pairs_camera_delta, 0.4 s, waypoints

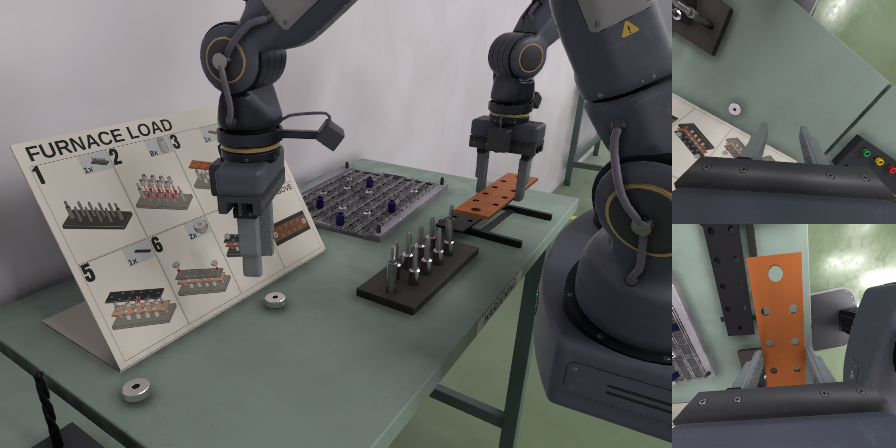R 286 -60 909, 1 92 39, 80 23 -56, 58. L -91 37 612, 1 92 39, -13 39 -91, 44. Base. Camera 418, -1 -92 -39

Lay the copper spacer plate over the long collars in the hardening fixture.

R: position x=-98 y=+53 z=-107 rotation rx=-0.3 ry=-1.7 rz=-0.6 grip=-10 | L: position x=+0 y=+0 z=-1 rotation rx=+0.1 ry=+0.0 rz=+0.0 | base forward=+0 left=+0 turn_left=+0.0
